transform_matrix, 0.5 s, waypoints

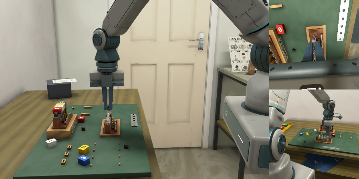R 565 -36 83, 0 0 -100, -98 -20 0, 6. Base. Camera 347 778 354, 15 -96 -25, -99 -15 0
matrix: 0.205 -0.979 0.000 0.565 -0.979 -0.205 0.001 -0.036 -0.001 0.000 -1.000 0.083; gripper: 0.006
base: 0.000 0.000 0.000

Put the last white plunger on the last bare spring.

matrix: 0.205 -0.979 0.000 0.564 -0.979 -0.205 0.009 -0.036 -0.009 -0.002 -1.000 0.079
